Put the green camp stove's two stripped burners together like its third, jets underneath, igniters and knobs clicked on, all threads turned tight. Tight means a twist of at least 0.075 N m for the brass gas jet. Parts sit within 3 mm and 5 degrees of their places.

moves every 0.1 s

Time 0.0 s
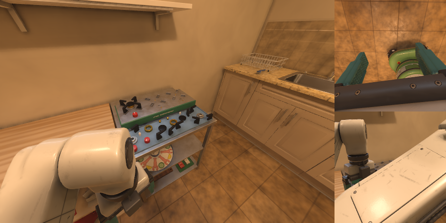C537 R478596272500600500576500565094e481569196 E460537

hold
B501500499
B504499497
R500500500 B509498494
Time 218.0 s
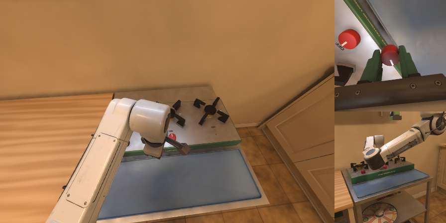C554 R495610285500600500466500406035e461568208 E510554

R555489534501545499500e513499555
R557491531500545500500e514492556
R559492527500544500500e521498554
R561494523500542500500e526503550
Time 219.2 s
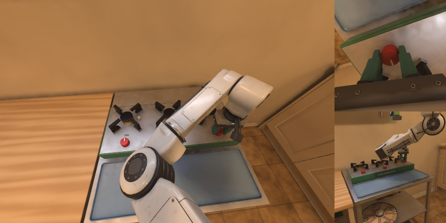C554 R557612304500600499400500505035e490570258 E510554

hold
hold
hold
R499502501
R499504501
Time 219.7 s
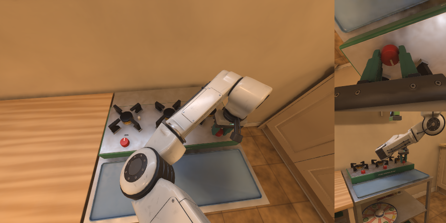C554 R557613304500600499400500505035e490571257 E510554

R499505500
R500506500
R500506500
R500506499
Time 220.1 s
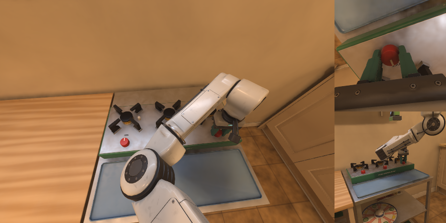C554 R557616304500600499400500505035e490572257 E510554

hold
R500501500
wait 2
R500500500500500500510
hold
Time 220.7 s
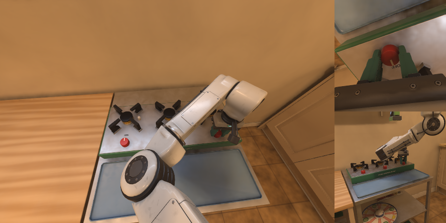C554 R557617304500600499400500505035e490572257 E510554

hold
hold
R500498500
R500491500
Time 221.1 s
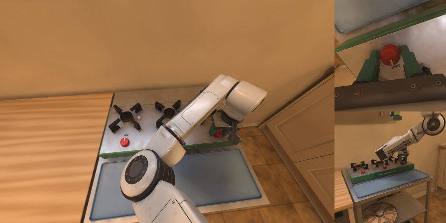C554 R557617304500600499400500505045e490572257 E510554

R500484500
R500486499
R500492500
R500496500
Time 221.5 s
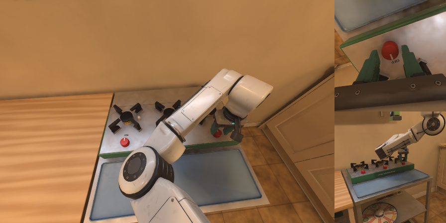C554 R557612304500600499400500505045e490569258 E510554

hold
hold
R500500500500500500471
hold
hold
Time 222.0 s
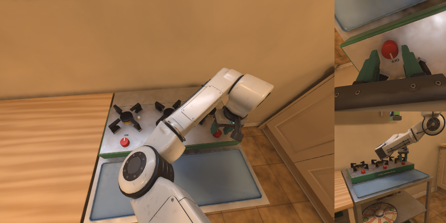C554 R557611304500600499400500505042e490569258 E510554

hold
hold
hold
hold
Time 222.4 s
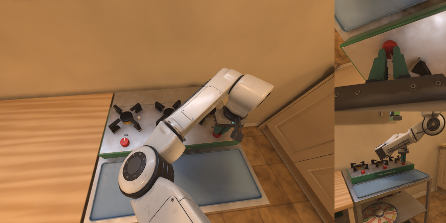C554 R557611304500600499400500505016e490569258 E510554

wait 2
R500503500
R500507500
R500509499
R500510499
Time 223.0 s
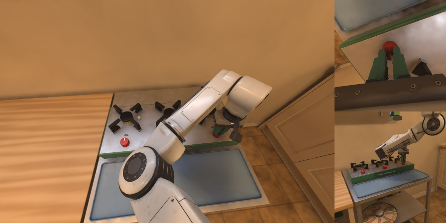C554 R557613304500600500400501505016e490570258 E510554

R500514499500500500500
R500518500
hold
hold
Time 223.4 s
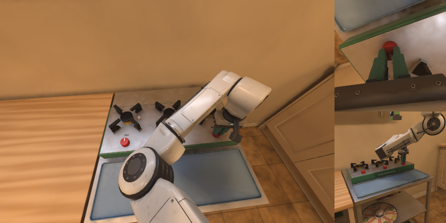C554 R557613304500600500400500505015e490570258 E510554

R500509499
R500499500e502503499
R502485505
R504470511500500500540
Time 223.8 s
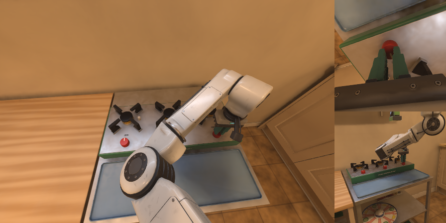C554 R557611305500600500400500505016e490569258 E510554

R508460521500500500540
R511458529500500500540e521478527
R513460534500500500540e529487526
R513467533500500500540e532493523
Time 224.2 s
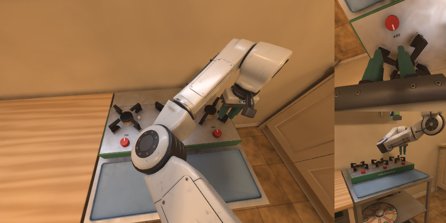C554 R561594316500600499400500505035e498561269 E510554

R510479527500500500540e526496516
R507491519500500500540e519498510
R503498510501500501540e509500504
R501500503501500501532
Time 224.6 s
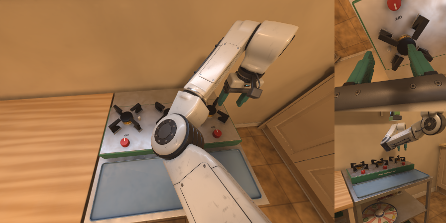C554 R564588325500600499400500505071e506560274 E510554

hold
hold
R500500500
hold
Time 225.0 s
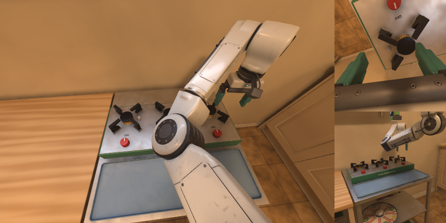C554 R564588325500600500400500505094e507560274 E510554

hold
hold
hold
hold
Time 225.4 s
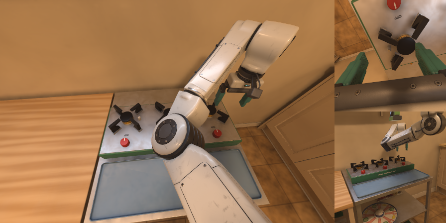C554 R564589325500600500400500505094e506560274 E510554

hold
hold
hold
hold
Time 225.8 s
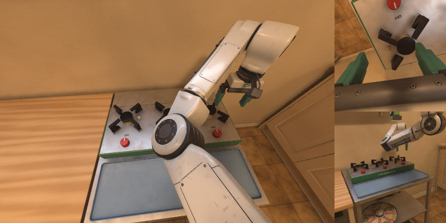C554 R564589325500600500400500505094e506560274 E510554

done
